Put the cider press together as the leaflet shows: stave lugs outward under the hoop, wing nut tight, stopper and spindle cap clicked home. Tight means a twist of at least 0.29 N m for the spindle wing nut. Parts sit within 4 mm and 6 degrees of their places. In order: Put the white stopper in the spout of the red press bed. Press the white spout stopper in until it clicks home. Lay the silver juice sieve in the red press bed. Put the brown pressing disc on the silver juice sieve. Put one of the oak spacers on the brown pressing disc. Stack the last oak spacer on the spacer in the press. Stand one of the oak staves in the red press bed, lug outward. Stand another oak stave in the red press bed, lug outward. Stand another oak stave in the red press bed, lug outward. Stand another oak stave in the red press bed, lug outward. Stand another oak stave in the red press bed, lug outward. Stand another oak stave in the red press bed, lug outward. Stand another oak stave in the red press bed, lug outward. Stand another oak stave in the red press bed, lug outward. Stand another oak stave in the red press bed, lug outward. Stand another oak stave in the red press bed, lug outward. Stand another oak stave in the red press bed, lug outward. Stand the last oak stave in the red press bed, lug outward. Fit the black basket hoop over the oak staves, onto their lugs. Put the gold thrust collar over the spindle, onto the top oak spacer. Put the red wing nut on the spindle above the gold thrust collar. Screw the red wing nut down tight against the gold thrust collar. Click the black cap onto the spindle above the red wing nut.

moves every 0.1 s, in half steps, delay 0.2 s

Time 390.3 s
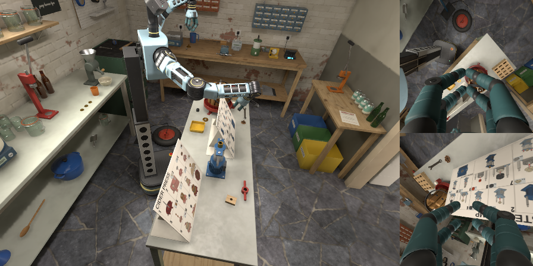C542 R572674517485581557447542426020t519482631i519518631m481518631r481482631e504629479 L490608671501600500582500557000t519505630i519492630m481494631r481507630e429588702

hold
hold
hold
hold
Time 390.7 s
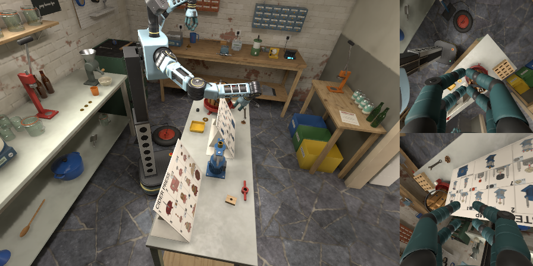C542 R572675517484581557447542426020t519482631i519518631m481518631r481482631e504629479 L490608671500600500582500557000t519505630i519492630m481494630r481507630e429588702

L494498501
hold
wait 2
B497503500
B489511500
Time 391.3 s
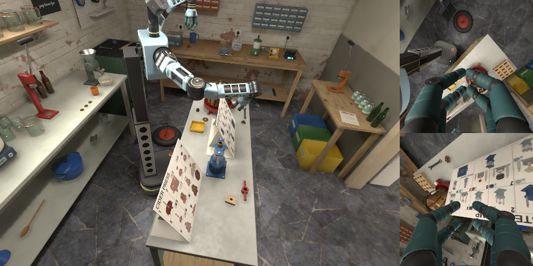C542 R572675517485581557447542426020t519482631i519518631m481518631r481482631e504629479 L489607671500600500582500557000t519505630i519492630m481494630r481507630e429588702

L492500503 B480520500
B478522500
B484516500
B494507503
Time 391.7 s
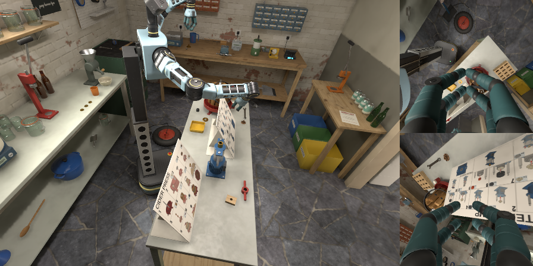C542 R568676519484580557446541427020t519482631i519518631m481518631r481482631e498629481 L486608673499600500582500557000t519505630i519492630m481494630r481507630e423589705

B502504513
B508507527
B511511542
B513515554
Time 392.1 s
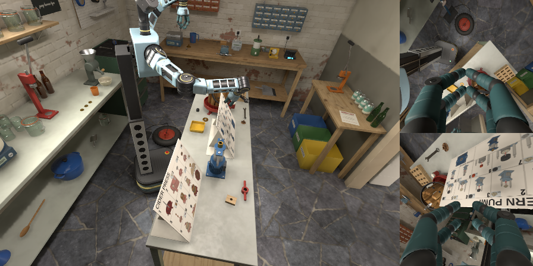C542 R560673526484581557448542426020t519482631i519518631m481518631r481482631e495630486 L474607679501600500582500558000t519505630i519492630m481494630r481507630e417588708

Li500504499 B514518564
B515521570
B516521573
Li500504498 B516521572
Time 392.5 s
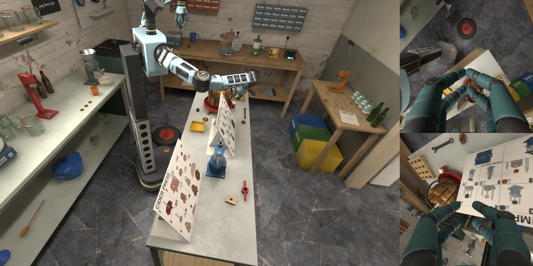C542 R573675556475581554459542419020t519482631i519518631m481518631r481482631e511629506 L466608694499600500572500569000t519505630i519492631m481494630r481507630e400589715

B515519567
B513516558
B510513547
B507509534
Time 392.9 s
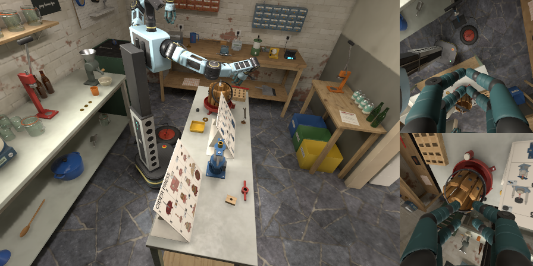C542 R578675601464581547478541412020t519482631i519518631m481518631r481482631e529629540 L444608714500600500556500583000t519505630i519492631m481494630r481507630e376588720

B504505519
hold
Li500503499
hold
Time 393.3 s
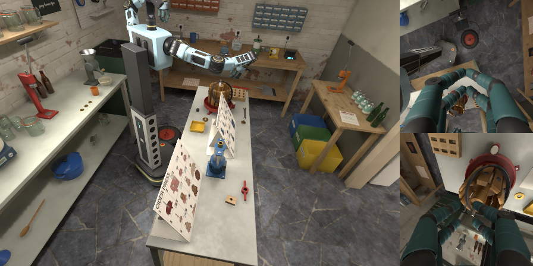C542 R576674624460581543487541410020t519482631i519518631m481518631r481482631e534629557 L431608722500600500546500589000t519505630i519492630m481494630r481507630e364588721

hold
hold
hold
hold
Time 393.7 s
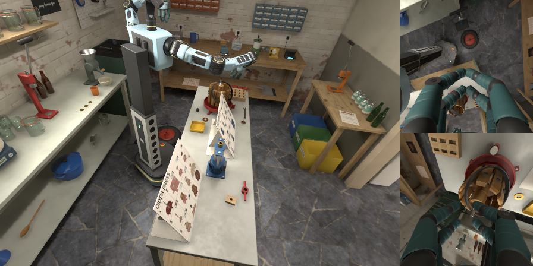C542 R577675623460581543487542410020t519482631i519518631m481518631r481482631e535629558 L432607721500600500546500589000t519505630i519492631m481494630r481507630e364588721

hold
hold
hold
hold
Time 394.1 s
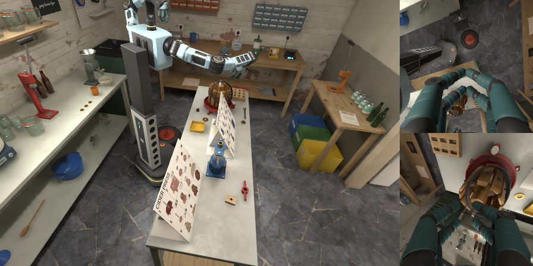C542 R577674624460581543487542410020t519482631i519518631m481518631r481482631e535629558 L432607722500600500546500589000t519505630i519492631m481494630r481507630e364588721

hold
R486514510
R476532519
R469550528
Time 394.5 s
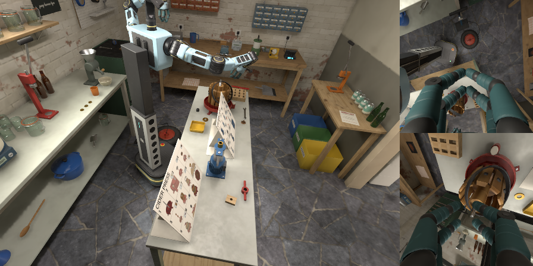C542 R577675623460581543487542410020t519482631i519518631m481518631r481482631e535629558 L432607721500600500546500589000t519505630i519492631m481494630r481507630e364588721

R468558531
R468556531498498499500
R471548528
R479530518
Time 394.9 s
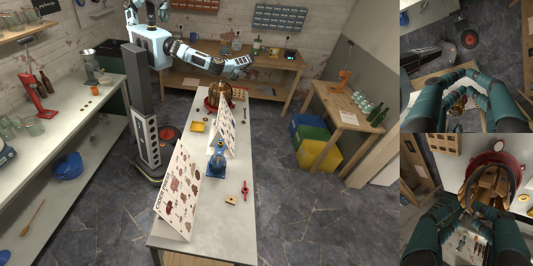C542 R572684629460581543487541410020t519482631i519518631m481518631r481482631e534633558 L432607721500600500546500589000t519505630i519492631m481494630r481507630e364588721

hold
hold
hold
hold
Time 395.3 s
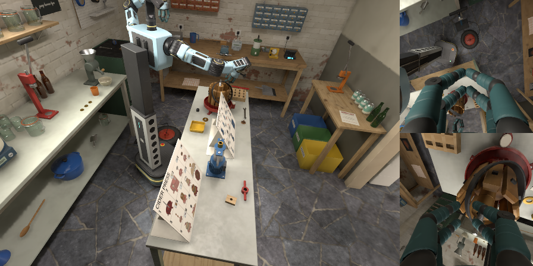C542 R569689632459581542488541409020t519482631i519518631m481518631r481482631e534634558 L432607722500600500546500589000t519505630i519492631m481494630r481507630e364588721

hold
hold
R492508504
R489518507502502501500 Lr500496499
R484524509
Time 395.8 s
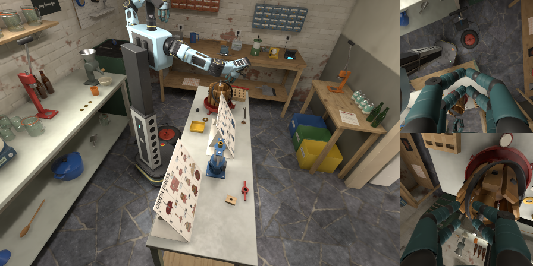C542 R569689632460581542488541409020t519482631i519518631m481518631r481482631e534634559 L432607722500600500546500589000t519505630i519492631m481494630r481507630e364588721

R484526509
R484526509
R486524510502500501500
R489516507
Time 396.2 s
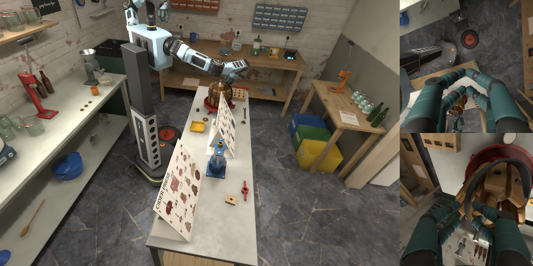C542 R567693633459581543487541410020t519482631i519518631m481518631r481482631e533636559 L432607721500600500546500589000t519505630i519492631m481493630r481506630e364588721

hold
R496500499
hold
hold
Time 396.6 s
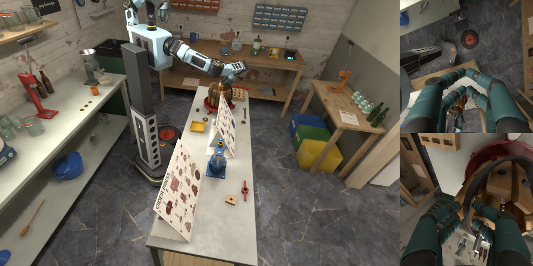C542 R566696635459580543487542410020t519482631i519518631m481518631r481482631e533637559 L432607722500600500546500589000t519505630i519492631m481493630r481506630e364588721

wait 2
Rt500505500i500495500m500495500r500505500
hold
Rt500505500i500495500m500495500
Rt500505500i500495500m500495500r500505500
Rt500505500i500495500m500495500r500505500
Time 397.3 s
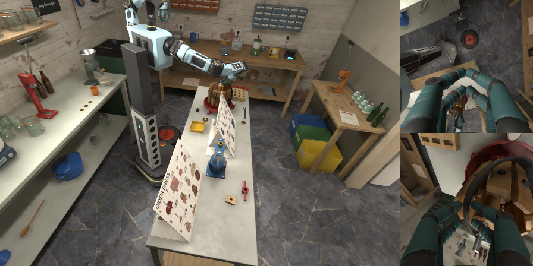C542 R566696635459580543487542410013t519486631i519515631m481515631r481485631e533637559 L432607722500600500546500589000t519505630i519492631m481493630r481506630e364588721

Rt500505500i500495500m500495500r500505500
Rt500505500i500494500m500497500r500505500
Rt500500499i500500499m500500499r500505500
Rt500502499i500498499m500498499r500501500
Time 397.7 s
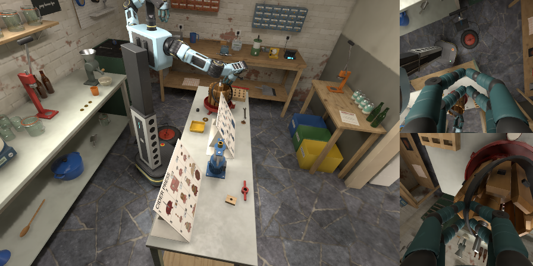C542 R566696635459580543487542410003t519491631i519510632m481511632r481490631e533637559 L432607721500600500546500589000t519505630i519492631m481493630r481506630e364588721

Rt500513493i500480489m500480490r500517491
Rt500524486i500465476m500465477r500531478
Rt500530480i500457464m500457465r500540466
Rr500538467 Lr500497498
Rt500527481
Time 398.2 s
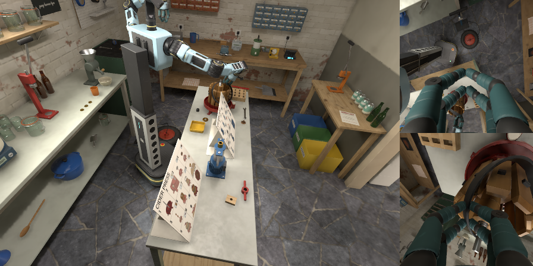C542 R566696635459580544487542410000t519494630i519508631m481509631r481494630e533637559 L432607722500600500546500589000t519505630i519492631m481493630r481506630e364588721

Rr500537468
Lr500497499
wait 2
R498498499494500498500
R497496501489498496500
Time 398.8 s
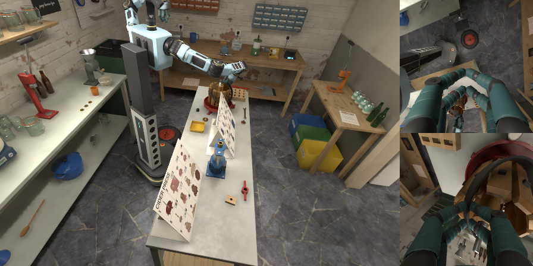C542 R566696635459580544487542410000t519495629i519508631m481508631r481495630e533637559 L432607722500600500546500589000t519505630i519492631m481493630r481507630e364588721

R497496503481496493500
R496494505477496492500t499526482m500458464
R496494507477496492500
R496492507477496494500
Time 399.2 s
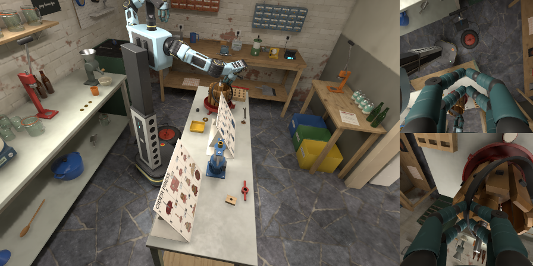C542 R566696635461584537489536407000t519495629i519508631m481509631r481495630e534636560 L432607721500600500546500589000t519505630i519492631m481493630r481507630e364588721

R496494507477496494500
R494492506475496492500
R494492504475498492500t500526483i500457463r500536469
R494492506475498492500
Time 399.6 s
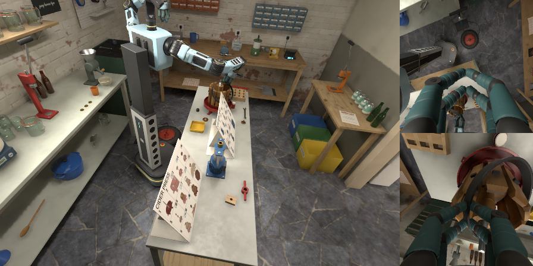C542 R565696636464590525492524403000t519495629i519509631m481509631r481495629e535636564 L432607722500600500546500589000t519505630i519492631m481493630r481507630e364588721

R494492506475500492500
R493492508476500490500
R493492508476500490500
R493492508476498490500
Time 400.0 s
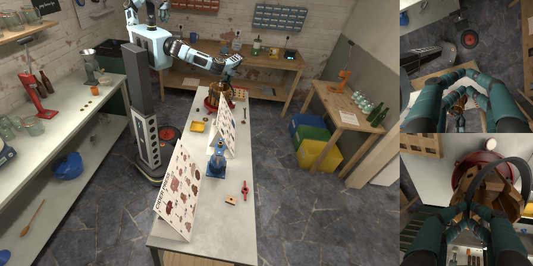C542 R565696637469594512494510401000t519495629i519509631m481509631r481495629e536636569 L432607722500600500546500589000t519505630i519492631m481493630r481507630e364588721

R491494508476500490500
R493490508476500490500
R494492506480500491500
R495492502 Lm500504499
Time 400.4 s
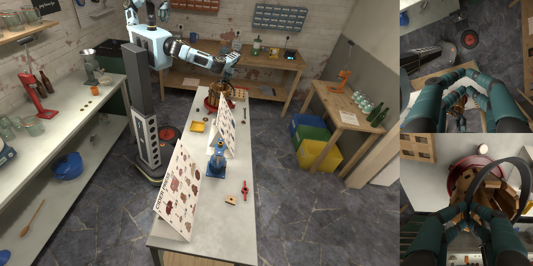C542 R564695638475597499494497400000t519495629i519509631m481509631r481495629e537636573 L432607722500600500546500589000t519505630i519492631m481493630r481507630e364588721

hold
R497496497496500501500t499525484i500457462m500458463r500536470
hold
hold
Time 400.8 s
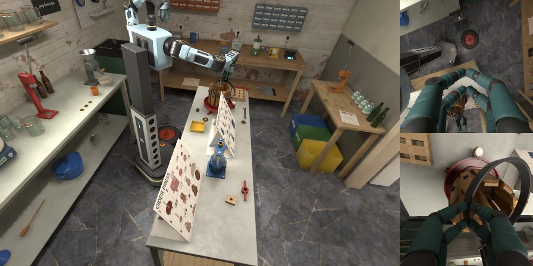C542 R564694639478597492494491401000t519495629i519509631m481509631r481495629e537635576 L432607722500600500546500589000t519505630i519492631m481494631r481507630e364588721

hold
hold
R497480501
R501462504
R502444505
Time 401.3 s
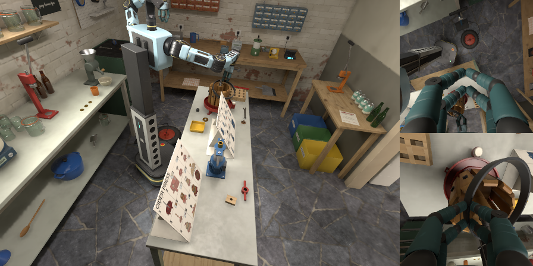C542 R564694639478597492494490401000t519495629i519509631m481509631r481495629e538635577 L432607722500600500546500589000t519505630i519492631m481494631r481507630e364588721

R504436508
R504426508496500501500
R504418508
R502410505m500457462
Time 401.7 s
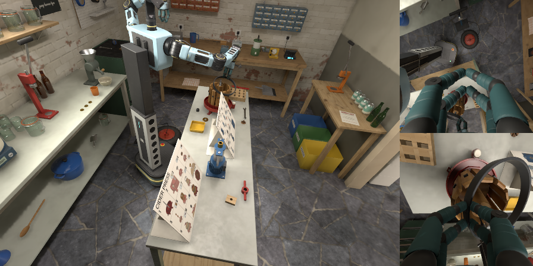C542 R565685640478597492494490401000t519495629i519509631m481509631r481495629e538633578 L432607722500600500546500589000t519505630i519492631m481494631r481507630e364588721

R496410507498494499500i500457461e504464514
R473422524499472497500e505454523
R448438548499446496500e503452535
R418458578502416494500e500454555
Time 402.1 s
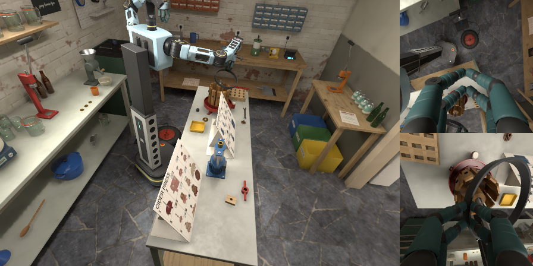C542 R566671642478597491496490401000t519495629i519509631m481509631r481495629e539628580 L432607722500600500546500589000t519505630i519492631m481494631r481507630e364588721

R398472600504392493500e495464570
R385484613509378492500e492468580
R381492613510374495500e483478585
R379496611511374498500
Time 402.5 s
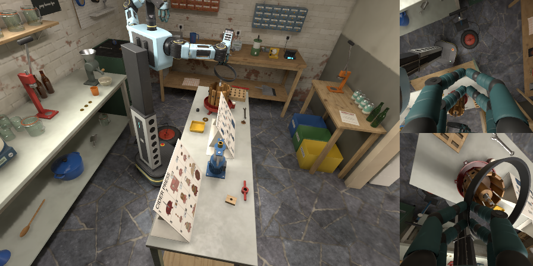C542 R550664658491599485555493417000t519495629i519509631m481509631r481495629e539619591 L432607722500600500546500589000t519505630i519492631m481494631r481507630e364588721

R382498610513374500500t499525485r500536471
R382506610514374503500
R384520608515376505500
R393550601513384506500
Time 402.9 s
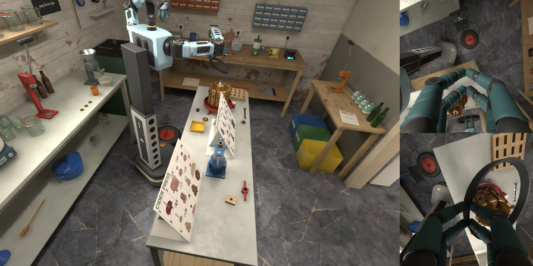C542 R532664676501599489596496471000t519495630i519509631m481509631r481495629e536617603 L432608722500600500546500589000t519505630i519492631m481494631r481507630e364588721

R406580588511396506500i500456460
R432612563509424505500
R457626538507452504500
R480614516506478502500
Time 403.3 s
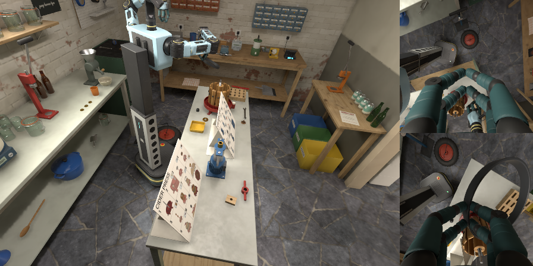C542 R513674694501600497592500539000t519495630i519508631m481509631r481495629e529621619 L431608722500600500546500589000t519505630i519492631m481494631r481507630e364588721

R493586502504492499500
R499548496
hold
hold
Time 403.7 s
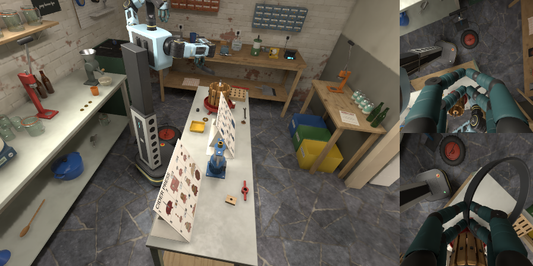C542 R509694698500600498585501553000t519495630i519508631m481509631r481495629e524631624 L432608722500600500546500589000t519505630i519492631m481494631r481507630e364588721

R501498498
Rt500525485i500457460m500457461
R501496498503500497500
hold
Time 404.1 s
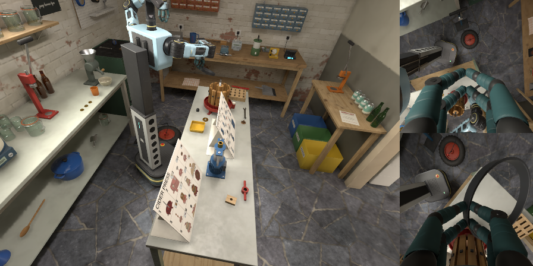C542 R509695698500600498585501552000t519495630i519508631m481509631r481495629e524631623 L431608722500600500546500589000t519505630i519492631m481494631r481507630e364588721

R499496496
R499496496503500497500
hold
hold
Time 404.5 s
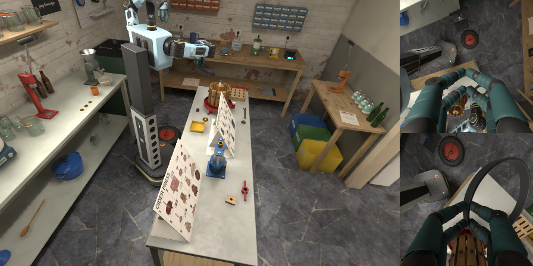C542 R510695698500600499585500552000t519495630i519508631m481509631r481495629e524631623 L431608722500600500546500589000t519505630i519492631m481494631r481507630e364588721

hold
R499504496e499506502 L499506496e504508501
R499518496e499520502 L499520496e504522501
R499536496e499538502 L499538496e502538501
R501550496t499524486r500535472e497550501 L499554496e502550501
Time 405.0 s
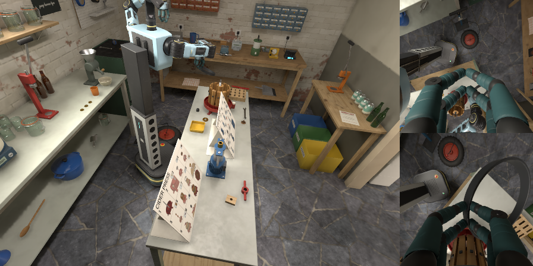C542 R509695698500600500585500552000t519495630i519508631m481509631r481495629e524631623 L431608722500600500546500589000t519505630i519492631m481494631r481507630e364589721

R501560498e497556501 L499562496e499556502
R501556498e497554501 L499558496e501556503
R499552497e499552502 L499554496e501552503
R499546496e500548500 L498548495e502550501
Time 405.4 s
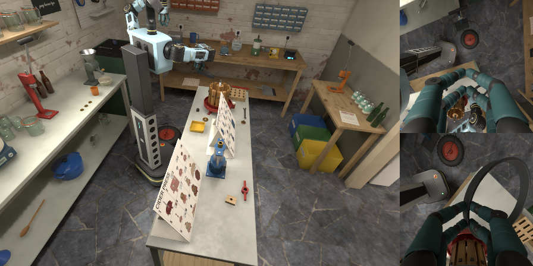C542 R510705698500600500585500552000t519495630i519508631m481509631r481495629e524642623 L431618722500600500546500589000t519505630i519492631m481494631r481507630e363599721

R498544495e500548500 L498548495e502550501
R499542496e500548500 L499546496m500503498e504548501
R499542497i500456459m500457460e499548502 L499544496e504546501
R501542498e499546502 L499542496e504544499
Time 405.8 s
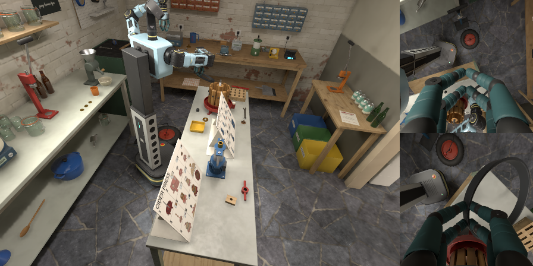C542 R510714698500600500585500552000t519495630i519508631m481509631r481495629e524648623 L431626722500600500546500589000t519505630i519492631m481494631r481507630e363606721

R499534497e502542501 L499534496e507542498
R499518497e502530501 L499520496m500503499e506530500
Re500514500
hold
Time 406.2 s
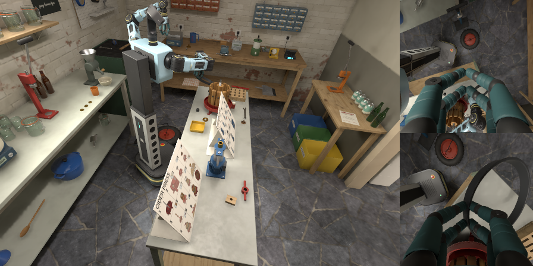C542 R509722698500600500585500552000t519495630i519508631m481509631r481495629e524658623 L431635722500600500546500589000t519505630i519492631m481494630r481507630e364616721

hold
hold
hold
R511498480503500499500
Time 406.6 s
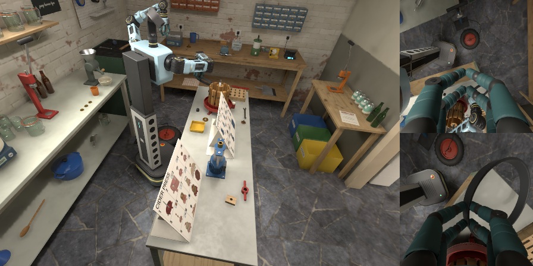C542 R509722698500600500585500552000t519495630i519508631m481509631r481495629e524659623 L431635722500600500546500589000t519505630i519492631m481493630r481507630e364616721

R521502463
R526518456
R522536461
R511550474
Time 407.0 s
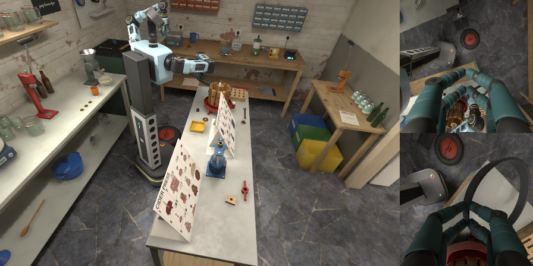C542 R512723695500600500585500552000t519495630i519508631m481509631r481495629e526659620 L431635722500600500546500589000t519505630i519492631m481493630r481507630e364616721

R501556485 L499500497
R492556491
R486552491
R487550489t500524487i500456458m500457459r501535473
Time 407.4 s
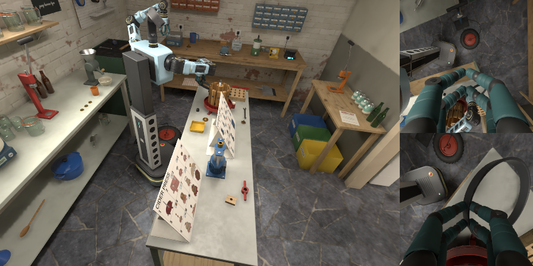C542 R514732691500600500585500552000t519495630i519508631m481509631r481495629e528662616 L432635722500600500546500589000t519505630i519492631m481493630r481507630e364616721

R487550489 Lm500504498
R489550490
R491550490t499525485m500458461r501536471
R492548493 Lm500504499
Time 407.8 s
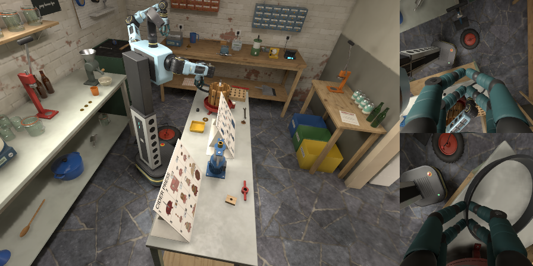C542 R511742689501600500585499552000t519494631i519507631m481508630r481494630e526666616 L431635722500600500546500589000t519505630i519492631m481493630r481507630e364616721

R494542494
R496526494
Ri500459460m500460463r501538470
R497502497
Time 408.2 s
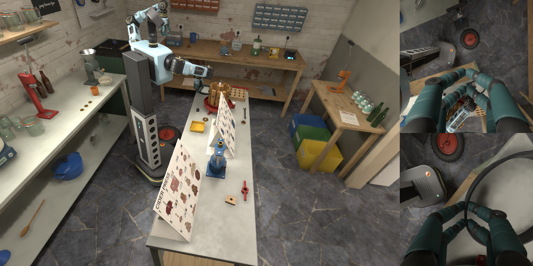C542 R510751689501600500585499552000t519493631i519506630m481507630r481494630e524671617 L431635722500600500546500589000t519505630i519492631m481494631r481507630e364616721

R499498497
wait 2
R499496497501500503500
R499500497
R499504497
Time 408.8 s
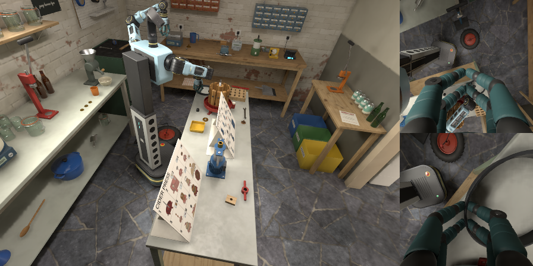C542 R510752689501600501585499552000t519493631i519506630m481506630r481493631e524671617 L431635722500600500546500589000t519505630i519492631m481494631r481507630e364616721

R501506498500500500500
R501508498t500527484m500460465r501538469
R499508497
R499510497
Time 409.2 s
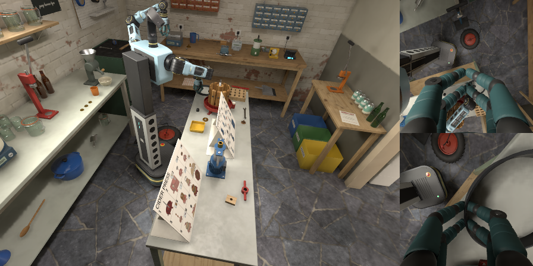C542 R510753689500600501585500552000t519493631i519506630m481506630r481493631e524672617 L431635722500600500546500589000t519505630i519492631m481494631r481507630e364616721

R499508496
R499498497
Rt499527483i500460461r501539468
hold
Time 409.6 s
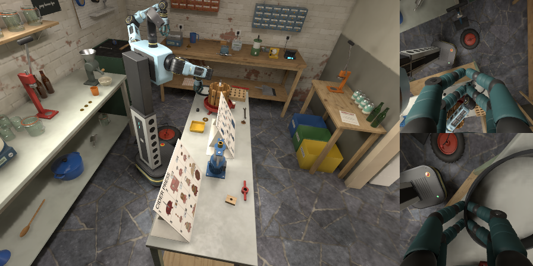C542 R510753689500600501585499552000t519493631i519506630m481506630r481493631e523672617 L431635722500600500546500589000t519505630i519492631m481494631r481507630e364616721

Lm500503498
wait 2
Rt500516492i500474482m500475484r500525485
Rt500502499i500497499m500497499r500502499
Rt500498500i500502500m500502500r500498500
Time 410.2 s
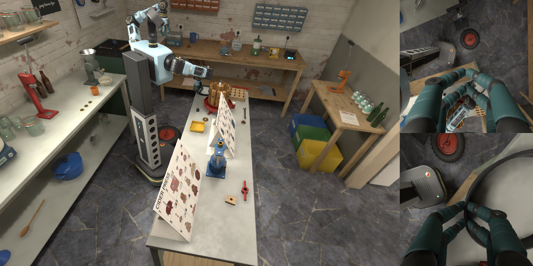C542 R510753689500600501585500552000t519492632i519507631m481508630r481492631e523672617 L431635722500600500546500589000t519505630i519492631m481493630r481507630e364616721

Rt500496500i500504500m500504500r500496500
R501500496t500492500i500507500m500508500r500493500
Rt500492499i500509500m500509500r500492500
Rt500495500i500506501m500505501r500495500
Rt500499500
hold
